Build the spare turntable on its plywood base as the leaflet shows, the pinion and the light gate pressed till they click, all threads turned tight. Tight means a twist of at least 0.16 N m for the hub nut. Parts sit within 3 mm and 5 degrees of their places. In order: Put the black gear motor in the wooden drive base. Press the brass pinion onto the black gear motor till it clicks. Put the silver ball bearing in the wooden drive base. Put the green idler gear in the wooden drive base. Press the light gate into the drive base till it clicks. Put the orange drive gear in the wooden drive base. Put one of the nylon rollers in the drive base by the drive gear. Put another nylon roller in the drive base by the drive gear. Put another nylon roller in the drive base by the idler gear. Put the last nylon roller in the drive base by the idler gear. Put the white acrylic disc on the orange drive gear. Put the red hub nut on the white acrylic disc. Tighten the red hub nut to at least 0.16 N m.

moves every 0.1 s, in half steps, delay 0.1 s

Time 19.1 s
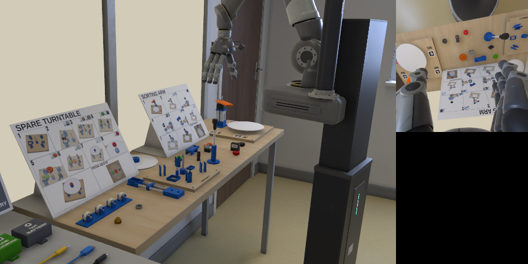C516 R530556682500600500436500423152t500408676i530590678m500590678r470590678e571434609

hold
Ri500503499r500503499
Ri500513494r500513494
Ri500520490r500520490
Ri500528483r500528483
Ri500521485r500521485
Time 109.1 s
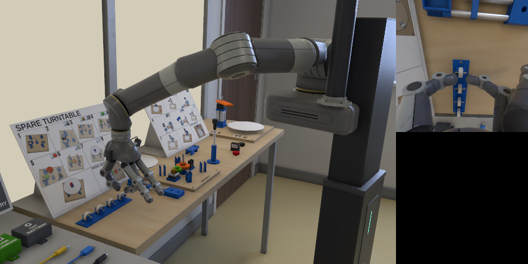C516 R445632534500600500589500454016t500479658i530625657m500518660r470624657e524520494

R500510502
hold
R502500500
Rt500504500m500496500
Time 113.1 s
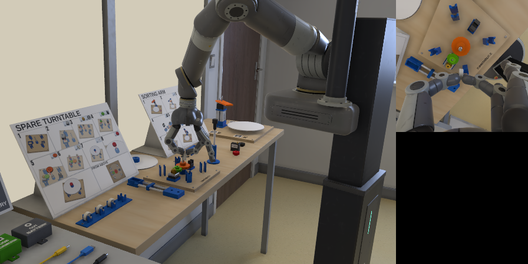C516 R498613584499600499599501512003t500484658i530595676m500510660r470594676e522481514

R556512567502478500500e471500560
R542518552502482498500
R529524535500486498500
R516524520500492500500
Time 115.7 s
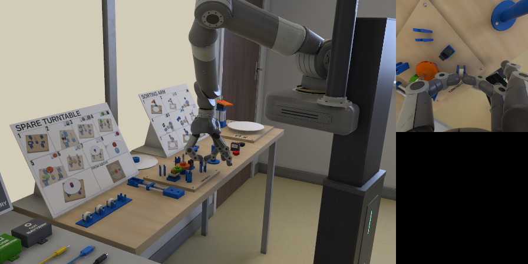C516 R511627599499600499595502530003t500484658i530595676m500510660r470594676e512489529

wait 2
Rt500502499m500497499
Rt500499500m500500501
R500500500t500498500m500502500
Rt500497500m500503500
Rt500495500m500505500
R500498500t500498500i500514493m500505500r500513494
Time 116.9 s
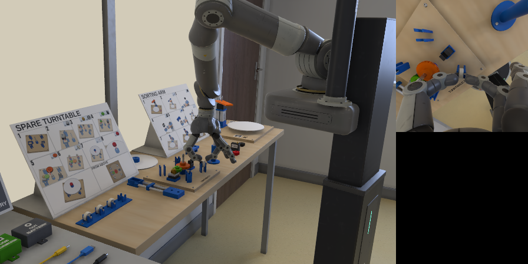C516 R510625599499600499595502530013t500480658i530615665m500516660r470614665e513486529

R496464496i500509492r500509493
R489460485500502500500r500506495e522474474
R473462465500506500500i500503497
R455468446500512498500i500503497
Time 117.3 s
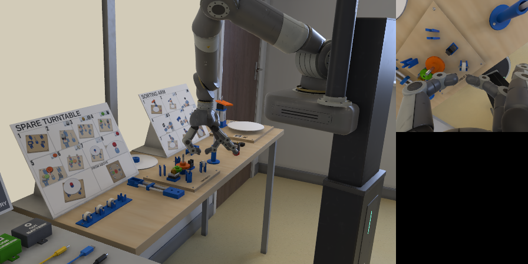C516 R507617595498600499596502528015t500480658i530619662m500518660r470624658e518481523

R436478430500516498500i500503497r500501499
R425490419500520500500
R419498415500522500500i500507494e529528426
R417504412500522500500
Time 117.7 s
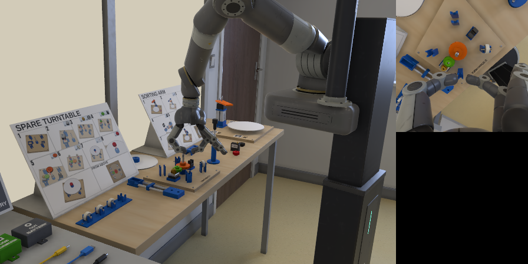C516 R494613580499600500599501516015t500480658i530617663m500518660r470624657e524481512

R415506412500524500500i500508493
R415506414500526500500i500503497
R415508414500528500500
R415510414498528502500e509552463
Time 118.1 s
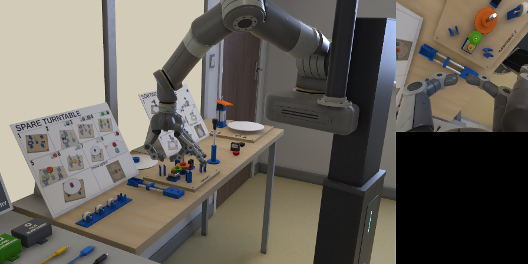C516 R473615558500600501600500494015t500480658i530624657m500518660r470624657e529492497

R415510414498526502500
R415510416500526500500
R415508416500526502500
R417510418500524502500
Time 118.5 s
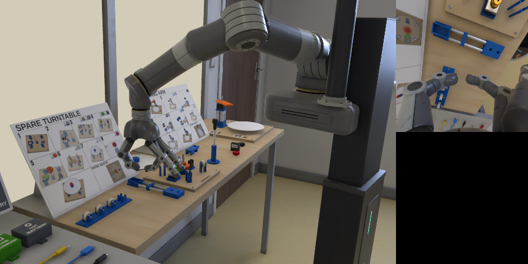C516 R455617539500600501596500473015t500480658i530625657m500518660r470624657e530504491

R426514427498522502500
R437520440498520502500
R454526458498518502500
R468530473498516502500e491544505
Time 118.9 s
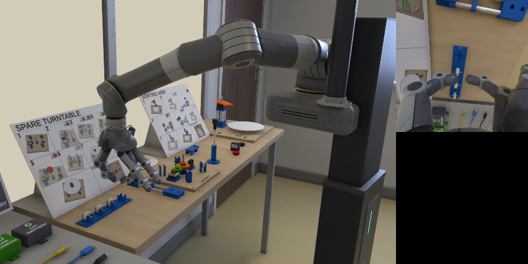C516 R441621525501600501591499458015t500480658i530625657m500518660r470624657e526515493

R483524486
R492518495500504502500
hold
R500502502
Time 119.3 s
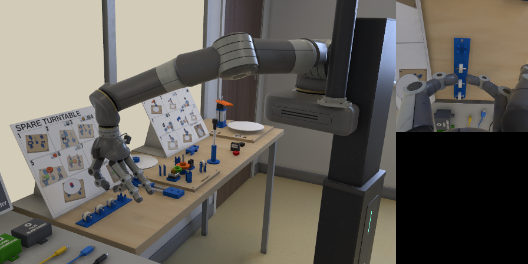C516 R438625523501600501589500454015t500480658i530625657m500518660r470624657e525520493

hold
hold
hold
R502508500
R502516500
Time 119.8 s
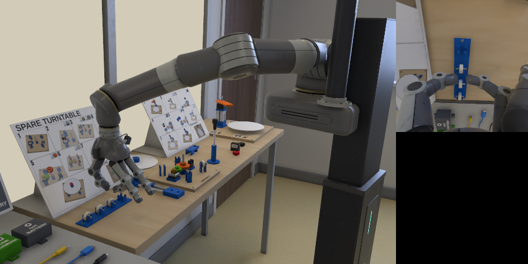C516 R438626523500600500589500454015t500480658i530625657m500518660r470624657e525520493

R500522500
R500526500
R502524500
R500520502
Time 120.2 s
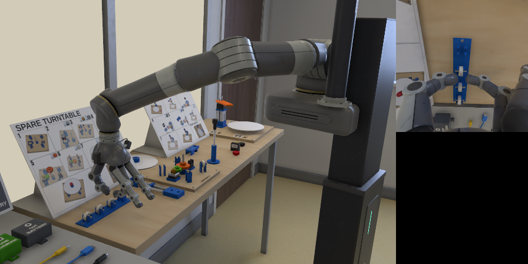C516 R439631523501600500589500454015t500480658i530625657m500518660r470624657e525523494

R500514502
R500510502
hold
hold
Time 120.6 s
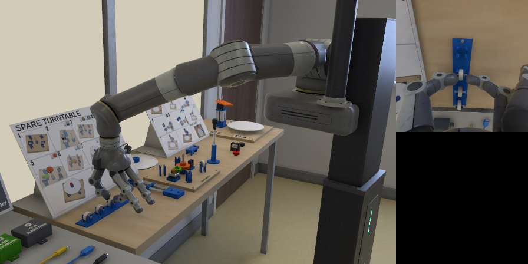C516 R439634523500600500589500454015t500480658i530625657m500518660r470624657e524525494

Rt500504500m500496500
Rt500505500m500495500
Rm500495500
Rt500504500m500495500
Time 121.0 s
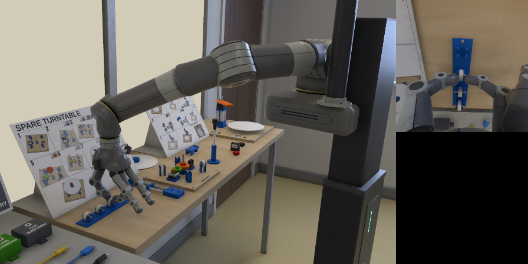C516 R439634523500600500589500454009t500483658i530625657m500515660r470624657e524525494

Rt500504500m500495500
Rt500499500m500495500
Rt500500499m500499499
Rt500501498i500497503m500496497r500497503
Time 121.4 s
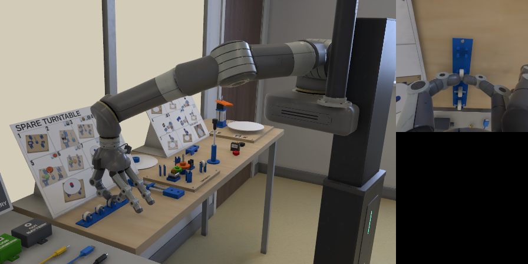C516 R439633523500600500589500454003t500484658i530625657m500511661r470624657e524524494

Rt500503498i500493506r500494505
Rt500504499i500493506m500495498r500493506
Rt500504498i500492506m500495497r500492506
Rt500505498i500492506m500494497r500492506
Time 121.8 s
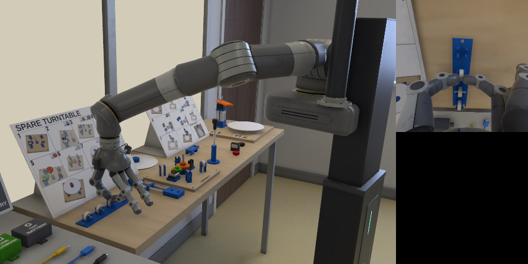C516 R439634523500600500589500454003t500485658i530617663m500511660r470617663e524524494

Ri500492506m500493496r500492506
Ri500492505r500492505
R502496500i500492505r500492505
R502492500i500492505r500492505
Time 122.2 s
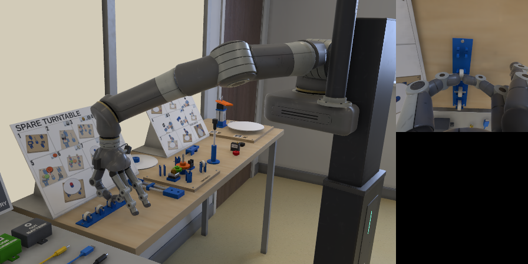C516 R439633523500600500589500454003t500485658i530607670m500511660r470607670e524524494

R500484500i500492505r500492505
R500476500r500492504
R500470500
R502466500500498500500
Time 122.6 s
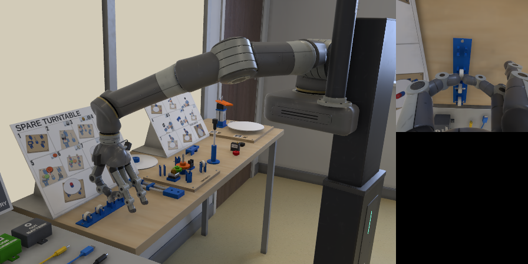C516 R439630523500600500589500454003t500485658i530600674m500511660r470599675e525522494

R503462506500488500500r500497501
R509460517500476500500
R519460538500460500500
R527462559500444500500e497448512
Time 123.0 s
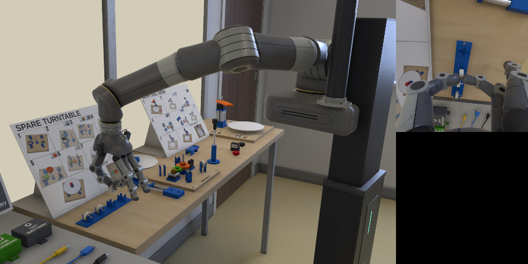C516 R440621525500600500594500466003t500485658i530600675m500511660r470595676e526515493

R537468578500434500500
R544476590500430498500
R546480594500426498500
R546480596500422500500
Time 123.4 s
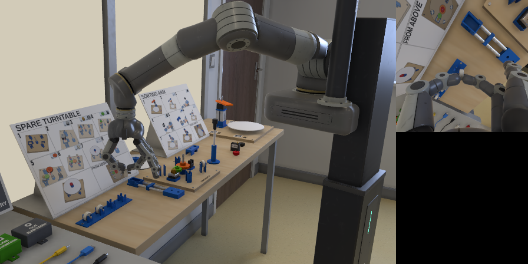C516 R448615543500600500599500517003t500485658i530600675m500511660r470595676e525502498

R546482596500420500500
R545484598500420498500e483432577
R545488598500418498500e484428595
R545490600500416500500e487434599
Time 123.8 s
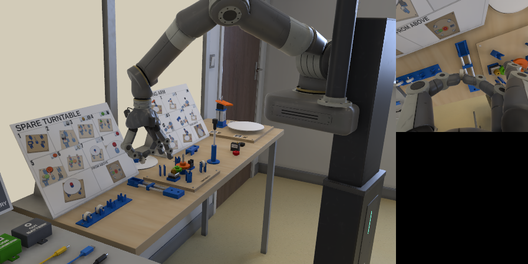C516 R458611565499600499570501571003t500485658i530600675m500511660r470595676e521486512

R549492601500418500500e491446596
R555500601502420498500
R557506601502424498500
R559512600500430500500
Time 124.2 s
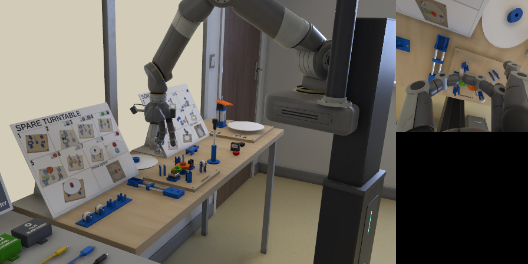C516 R469611587500600500515500599003t500485658i530600675m500511660r470595676e518473534

R558514592498440500500
R551518579500452500500
R541522562500468500500
R528526545500486498500
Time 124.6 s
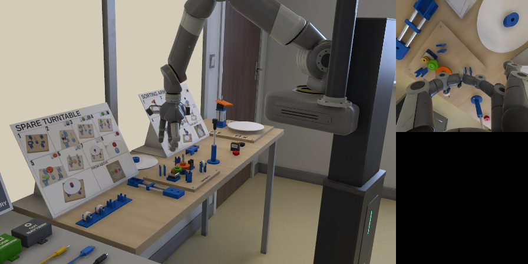C516 R482615608500600499471501596003t500485658i530600675m500511660r470595676e518468560

R519524530
R509520515502500500500
R504512504
hold
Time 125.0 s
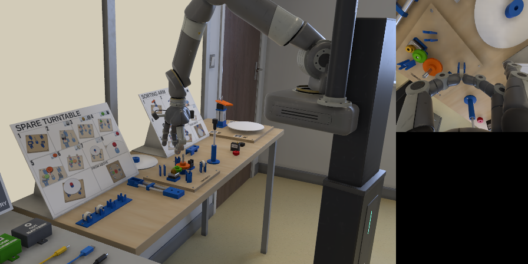C516 R484620612500600500469501595003t500485658i530600675m500511660r470595676e517471564

R500500500
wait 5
R500502500
R500504500
R500508500
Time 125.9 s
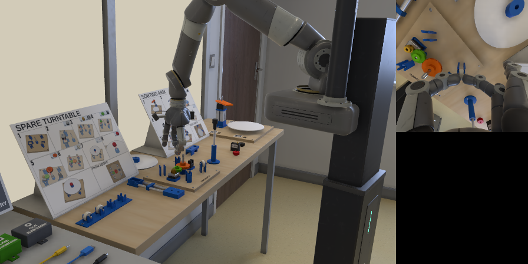C516 R484620612500600500469500595003t500485658i530600675m500511660r470595676e517471564

R500510500
R500510500
R500510500
R502512500
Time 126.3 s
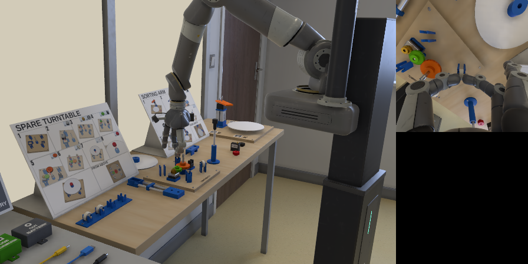C516 R484622612500600500469500595003t500485658i530600675m500511660r470595676e516472564

R502512500
R500512500
R500510500
R500510500
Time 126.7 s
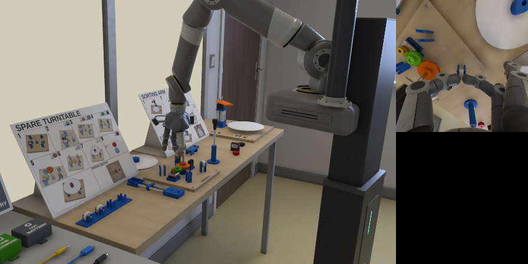C516 R484625612500600500469500595003t500485658i530600675m500511660r470595676e515475565

R500510500
R500510500
R500508500
hold
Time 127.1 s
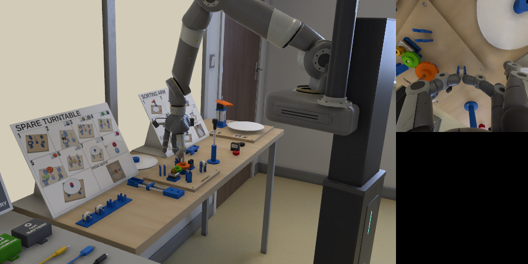C516 R484627612500600500469500595003t500485658i530600675m500511660r470595676e514476566

hold
R500502500t500502499m500496498
R500500500t500500501m500499500
Rt500498500m500502500
Rt500497500m500503500
Rt500495500m500505500
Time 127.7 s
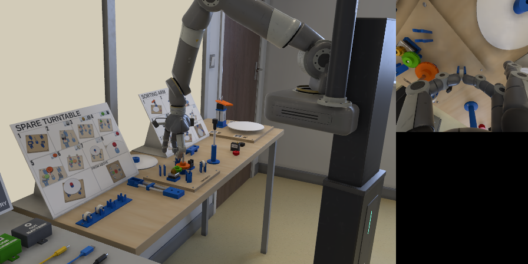C516 R484627612500600500469500595003t500485658i530600675m500511660r470595676e514476566

R500498502t500497500i500506497m500505500r500507497
R500494502i500514491r500516491e499500494
R500490500i500514491r500517490
R500482498i500512492r500516490
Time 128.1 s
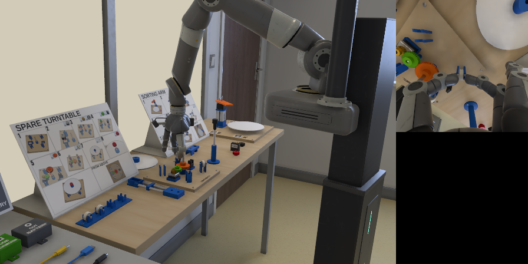C516 R484626612500600500469500595013t500481658i530608670m500517660r470605671e514475565

R500474498498498500500t500498500i500512491m500502500r500513491
R500466496498490500500i500510492r500511492
R497460494500478500500i500507494r500507494
R492456477500460500500r500504496
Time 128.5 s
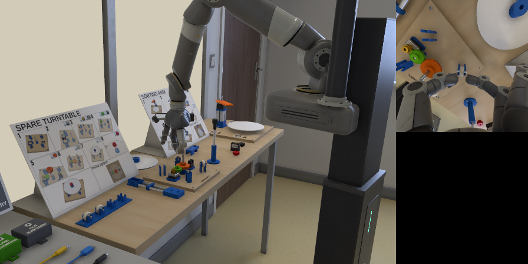C516 R484621612500600499466501594015t500480658i530621660m500518660r470620661e516472564

R486452459500446500500
R477456438500436500500i500501499
R469466421500430498500r500503497
R466476413500424498500r500503497
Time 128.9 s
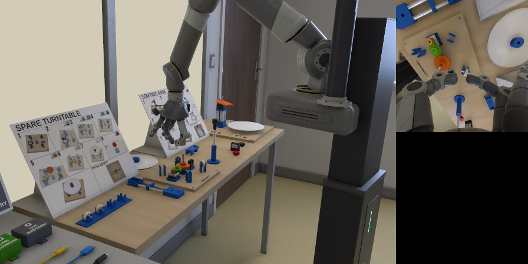C516 R480610601500600499428500569016t500479658i530624658m500519660r470619662e523461559

R462484408500418500500r500503497e511486465
R462488408500414500500i500502498r500506494
R460490408500410500500
R456494410500406500500
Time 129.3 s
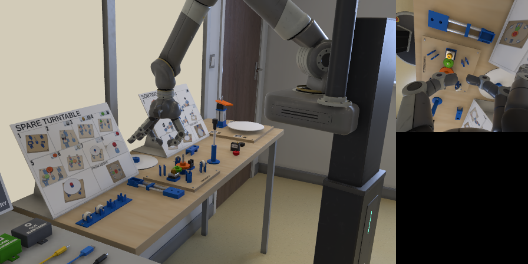C516 R472607580500600500401500511016t500479658i530623659m500519660r470618663e526459553

R456496412500406500500
R456498412500404500500
R452500411500402500500
R451504413498402500500e483524488
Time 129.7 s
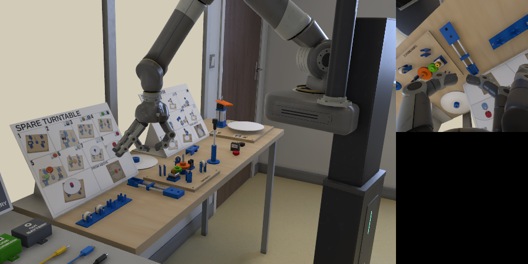C516 R464606563500600501414500449016t500479658i530623659m500519660r470619662e525460551

R451508413498402500500e479528490
R449510413500404500500
R449514415500406502500
R449520417498408502500
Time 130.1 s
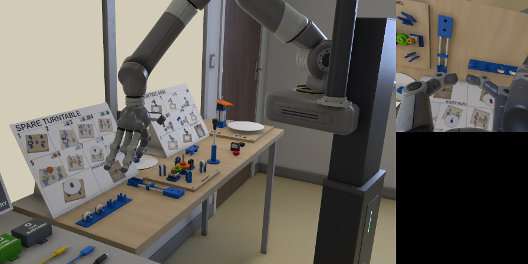C516 R451608541501600501482501402016t500479658i530623659m500519660r470619662e518469548

R449524419498412500500
R449530421500418500500
R448536425500422502500
R456538434498426502500
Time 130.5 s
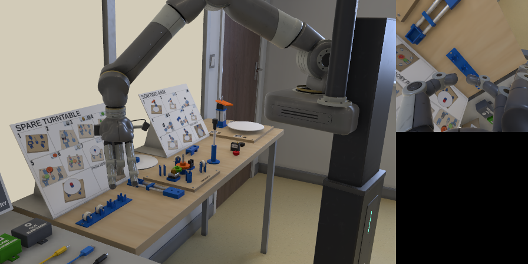C516 R440614523501600501547500412016t500479658i530623659m500519660r470619662e511483545

R465538447498432502500e478562482
R475536464498440502500
R486534477500450502500
R493526491500470502500
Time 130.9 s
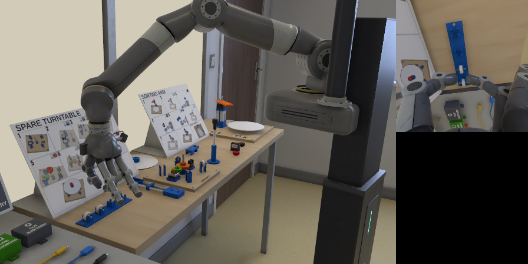C516 R433622512501600500584499446016t500479658i530623659m500519660r470619662e506496542

R496516496498488502500
hold
R500502500
hold
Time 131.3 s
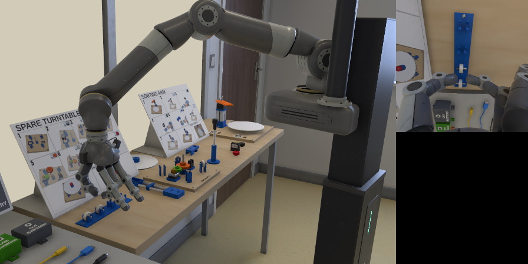C516 R432625511500600500589500454016t500479658i530623659m500519660r470619662e506498542

hold
hold
R502506502
R502516500
R502524500
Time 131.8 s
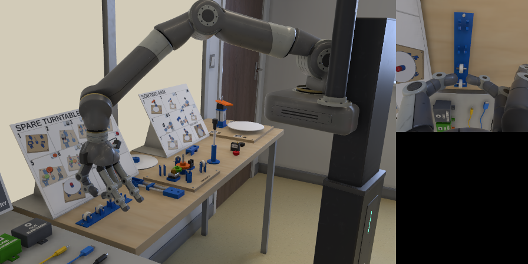C516 R433626511500600500589500454016t500479658i530623659m500519660r470619662e505499542

R502526500
R500524500
R500518500
R500514500
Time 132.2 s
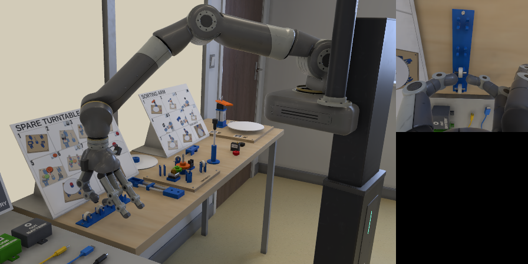C516 R433632511500600500589500454016t500479658i530623659m500519660r470619662e504502542

R500508500
R500504500
hold
hold
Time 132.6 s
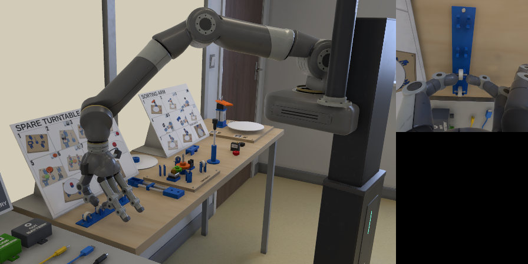C516 R433634511500600500589500454016t500479658i530623659m500519660r470619662e504503542

Rt500504500i500502498m500496500
Rt500505500m500495500
Rm500495500
Rt500504500m500495500
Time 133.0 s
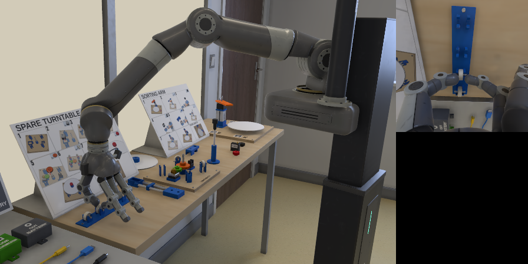C516 R433634511500600500589500454008t500483658i530622659m500515660r470619662e504503542

Rt500503500m500495500
Rt500503500m500495500
Rt500498500m500495500
Rt500501499i500502498m500498499r500505495
Rt500503498i500499500m500496497r500503498
